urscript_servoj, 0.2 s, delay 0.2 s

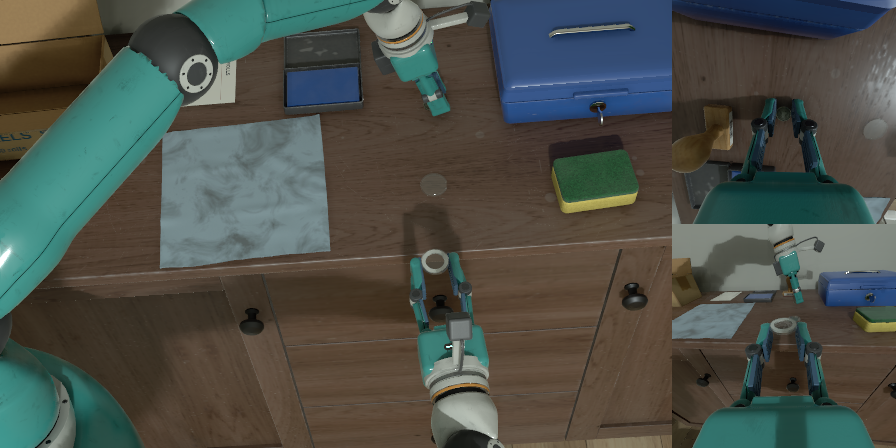R joints -22 94 46 90 64 44, 539 316 65, -8 100 0, 100 8 0, 30. L joints 42 55 45 -5 52 -37, 565 615 18, 29 3 -96, 9 -100 0, 20. Torso joints 520. Camera 494 -264 1080, -6 54 -84, 100 -3 -9
servoj([-0.3903, 1.6464, 0.8089, 1.5663, 1.1128, 0.7740]) # right
rq_move(176) # right
servoj([0.7254, 0.9667, 0.7910, -0.0868, 0.9133, -0.6543]) # left
rq_move(201) # left
set_torso([0.520])

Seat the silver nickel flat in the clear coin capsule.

servoj([-0.3905, 1.6482, 0.8047, 1.5651, 1.1124, 0.7772]) # right
rq_move(199) # right
servoj([0.7229, 0.9664, 0.7866, -0.0885, 0.9247, -0.6502]) # left
rq_move(209) # left
